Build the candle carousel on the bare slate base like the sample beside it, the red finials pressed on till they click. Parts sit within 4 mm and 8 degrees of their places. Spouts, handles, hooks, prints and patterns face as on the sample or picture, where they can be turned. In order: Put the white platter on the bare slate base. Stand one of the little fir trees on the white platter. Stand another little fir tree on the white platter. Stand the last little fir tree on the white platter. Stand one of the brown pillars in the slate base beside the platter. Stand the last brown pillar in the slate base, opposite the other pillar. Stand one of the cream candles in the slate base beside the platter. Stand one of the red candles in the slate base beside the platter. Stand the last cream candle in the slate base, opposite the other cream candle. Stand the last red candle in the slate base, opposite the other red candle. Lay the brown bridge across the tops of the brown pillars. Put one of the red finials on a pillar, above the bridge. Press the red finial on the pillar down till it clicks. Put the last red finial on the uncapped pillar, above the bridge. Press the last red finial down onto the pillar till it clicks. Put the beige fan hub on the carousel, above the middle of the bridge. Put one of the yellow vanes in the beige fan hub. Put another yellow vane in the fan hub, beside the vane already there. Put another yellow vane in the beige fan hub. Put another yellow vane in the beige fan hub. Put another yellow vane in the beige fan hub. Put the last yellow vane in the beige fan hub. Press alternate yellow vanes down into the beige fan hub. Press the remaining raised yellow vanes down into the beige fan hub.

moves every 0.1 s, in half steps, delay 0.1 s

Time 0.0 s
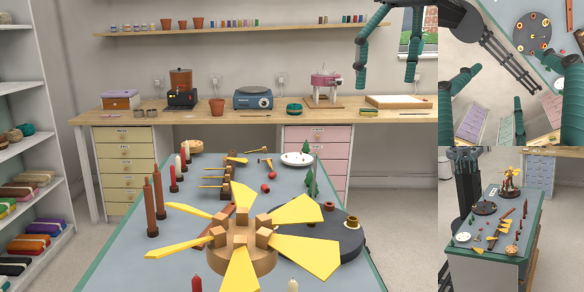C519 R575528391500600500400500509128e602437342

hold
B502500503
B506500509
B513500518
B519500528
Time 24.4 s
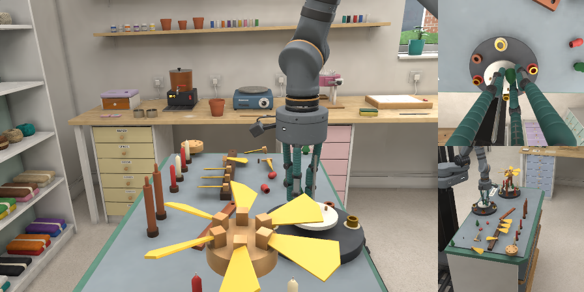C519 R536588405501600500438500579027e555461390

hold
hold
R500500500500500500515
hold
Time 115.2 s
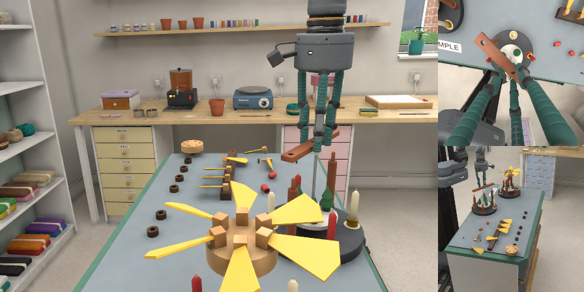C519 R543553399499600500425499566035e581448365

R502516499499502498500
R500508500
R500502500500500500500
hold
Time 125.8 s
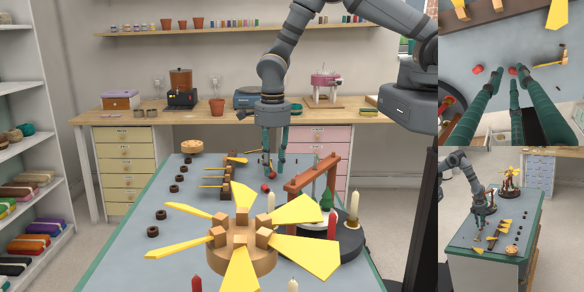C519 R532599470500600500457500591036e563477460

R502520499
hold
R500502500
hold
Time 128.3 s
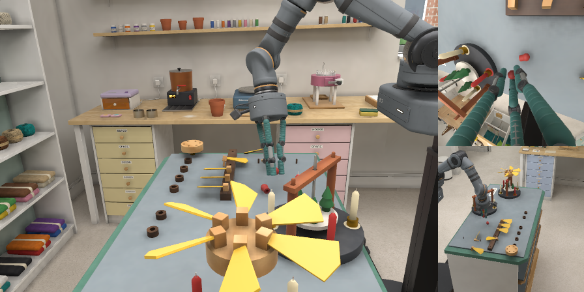C519 R530588445508590457434537566021e560476463

R495460417455474499500
R496458419455474499500
R496460419456474500500
R495458421456474500500
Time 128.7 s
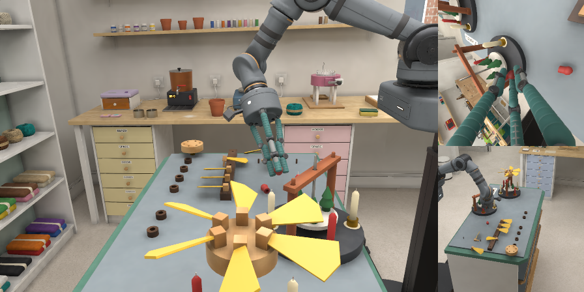C519 R529579427519572434424554536021e553481464

R497458420458474499500
R497458420457474498500
R498458422457474498500
R496456423456474500500
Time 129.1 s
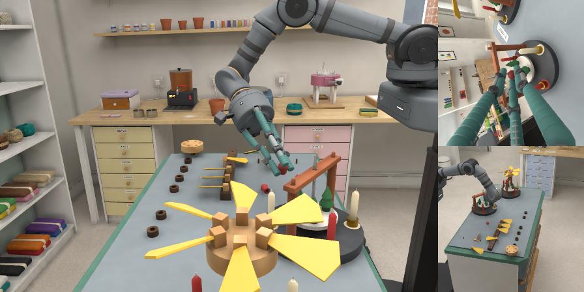C519 R528568407538545419421561497021e540492460

R496456423456474500500
R497458425458476499500
R498460429460478498500
R497466439464480498500
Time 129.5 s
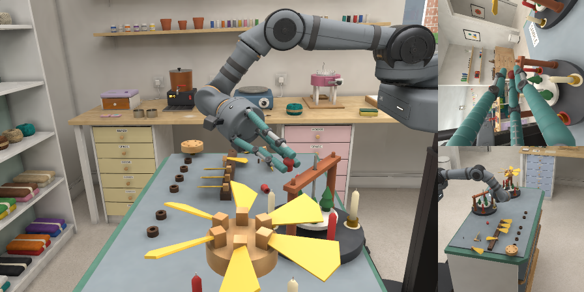C519 R528560393552523418424556467021e534502455

R498478457476486498500
R499490475486494499500
R500506488493498500500
R501520495
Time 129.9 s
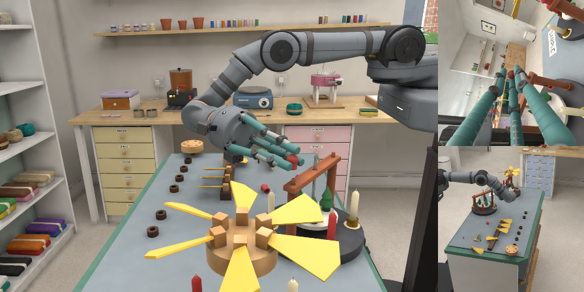C519 R528556384560508421429550451021e529515449

R500516500
hold
R500500500
hold
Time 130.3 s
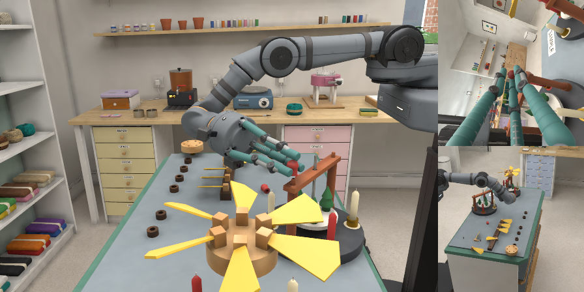C519 R528558384560508421429550451021e529517449

hold
hold
hold
R500502500498500501500
R502506499499500505500
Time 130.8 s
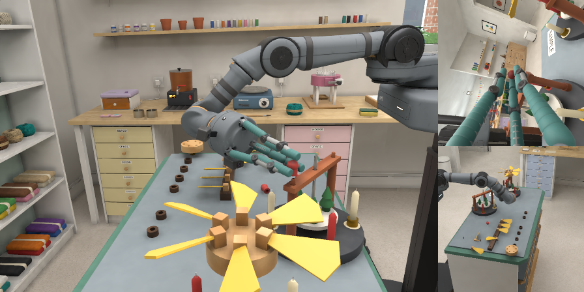C519 R528558384560508421429550451021e529517449

R502510499498500508500
R501510497
R502510499
R500512500
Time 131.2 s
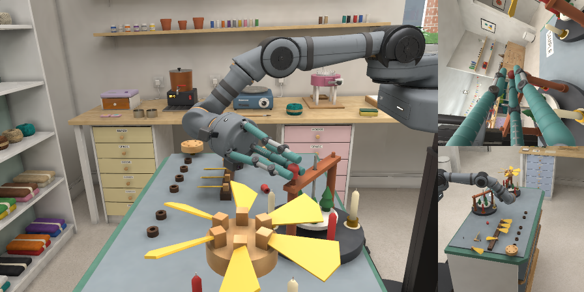C519 R528560384560510421427547450021e530517449

R500512500
R500512500
R500510500
R500508500
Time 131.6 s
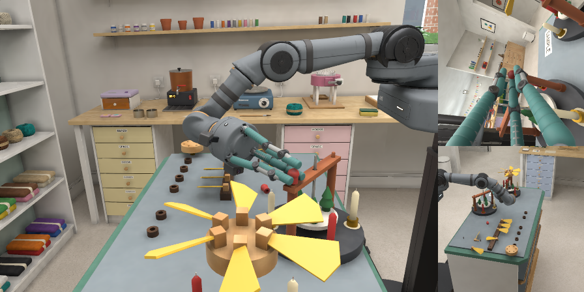C519 R528563384560510421427547450021e529520449

hold
R500504500
hold
R500504500501500502511
R500502500
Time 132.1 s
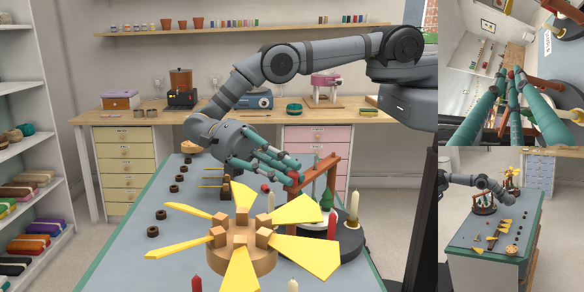C519 R528563384560509420427547450021e529520449

R500498500500500500500
R502486499498500497500
R502474499496500493500
R502474496494500490500
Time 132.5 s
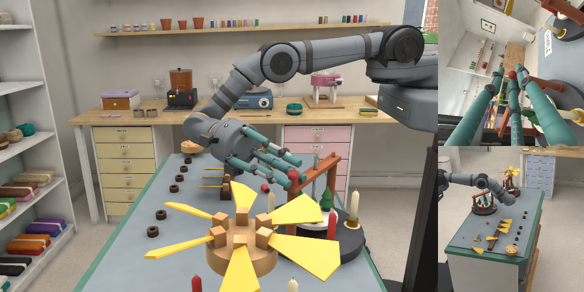C519 R528562384560508420427547450032e529519449

R503482494493500488500
R502492496492500491500
R500498500
hold
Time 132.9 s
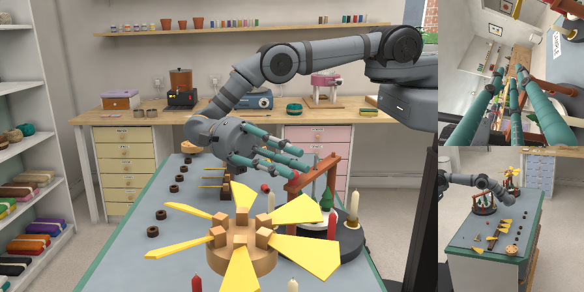C519 R528558383560500420431550448032e529521449

hold
R500500500500500500468
hold
hold
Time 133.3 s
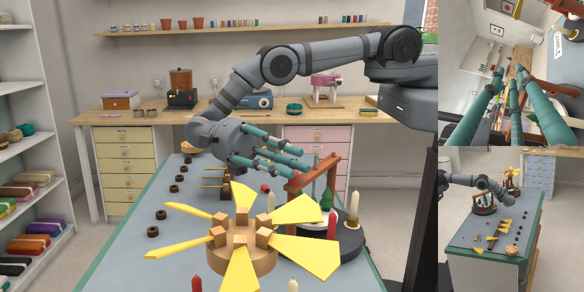C519 R528558383560499420431550448029e529521449

hold
hold
hold
hold
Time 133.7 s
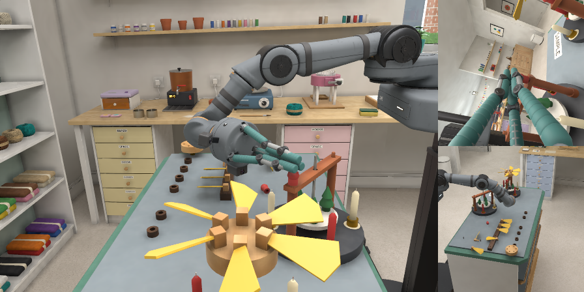C519 R528558383560499420431550448002e529521449

R500504500
R500510500
R500514500
R500516500
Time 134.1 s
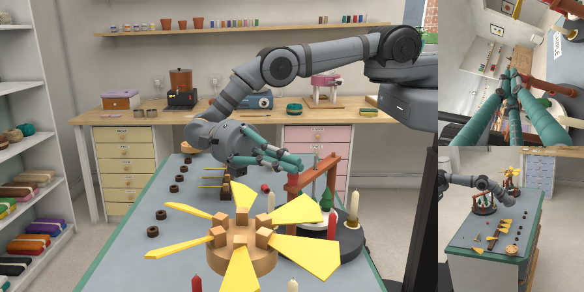C519 R528559383560499420431550448002e529522449

R500520500
R502526499
R503528501
R503530501
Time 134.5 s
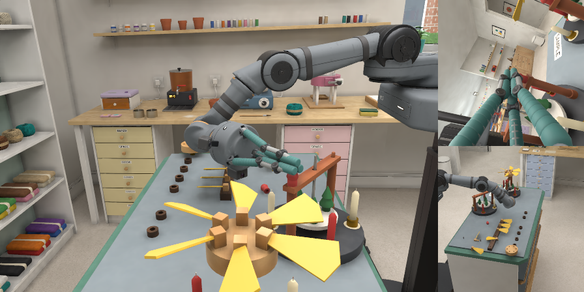C519 R528559383559497420431550447002e529525449

R503532501
R503534501
hold
hold
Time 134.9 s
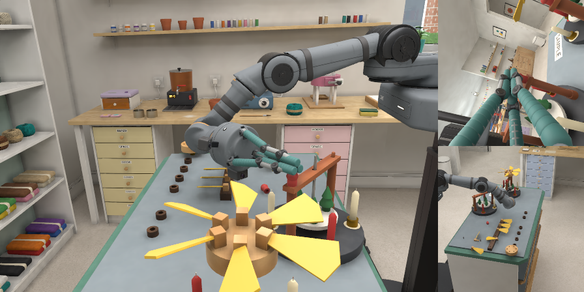C519 R528559383559496419431549447002e529526449

R504518502
R504502502
R502484499
R502470499
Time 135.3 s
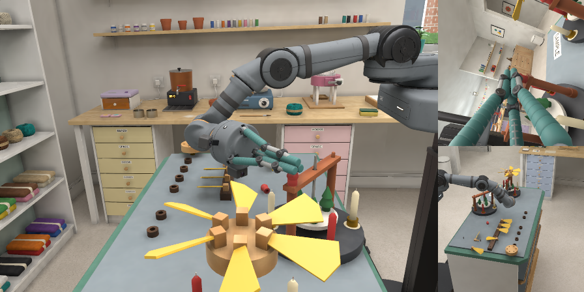C519 R528559383560499420431550448002e529523449

R503476501
R501490502
hold
hold
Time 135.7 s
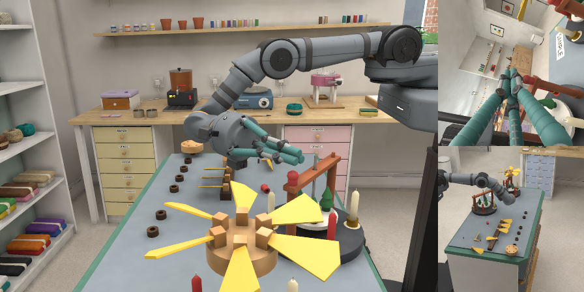C519 R528555383560499420431550448002e529518449

hold
R500498500497500499500
R497496499496502498500
R497494499496502498500
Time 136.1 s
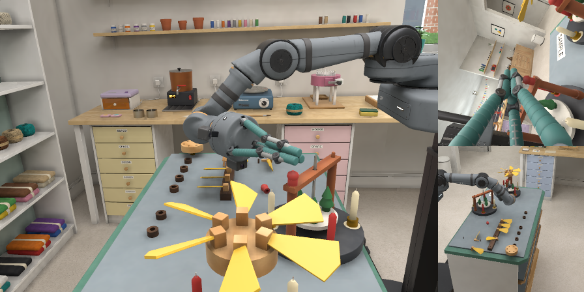C519 R528554383560498420431550447002e529518449

R500494500496502498500
R500496500
hold
hold
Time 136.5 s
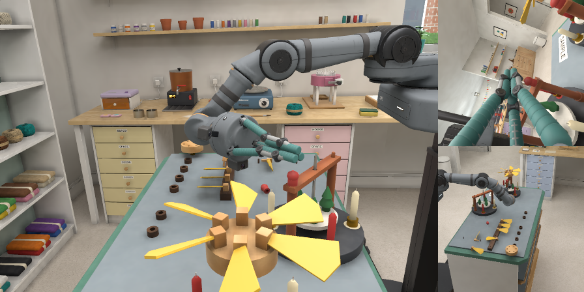C519 R528553383559496419431549447002e529518449

hold
R496506516505496509534
R488510535513492518500
R479514552518490527500
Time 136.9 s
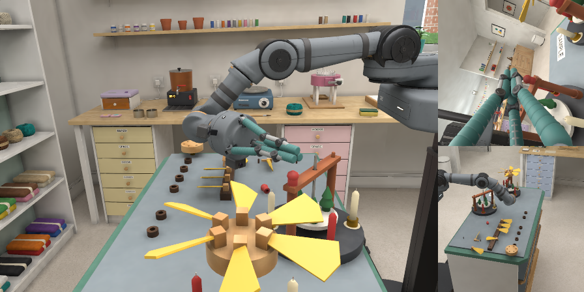C519 R527554386561503421430547447007e528517451

R477518563521488532500
R475522568524486537500
R476524570526484536500
R479526570526484536500
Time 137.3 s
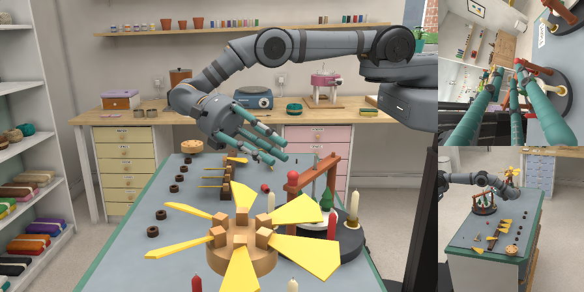C519 R522558399564529429424538447036e527512456

R482528568524486537500
R487530565524486537500
R492532565527484538500
R496536565527484538500
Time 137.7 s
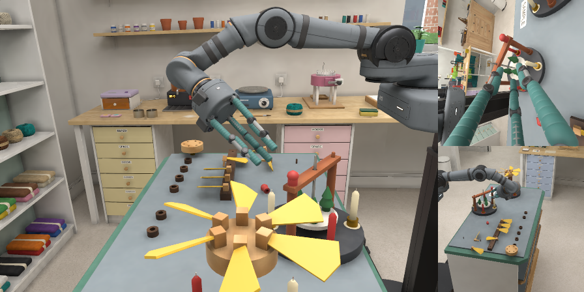C519 R518565416558561446421525444036e530497458

R500536563526484536500e537442480
R502536559525486534500e542450477
R506536554524486532500
R510538552523486531500
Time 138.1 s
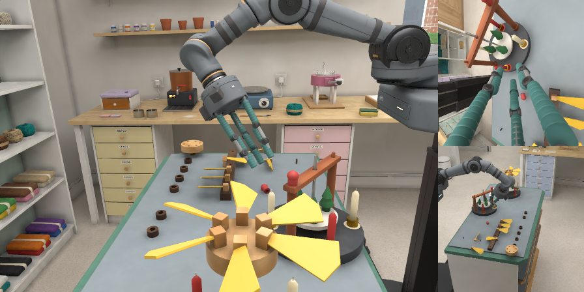C519 R518573427545581462421515440036e536488455

R511538549522486529500
R510536548522488529500
R511534547521488527500
R512534544521488527500
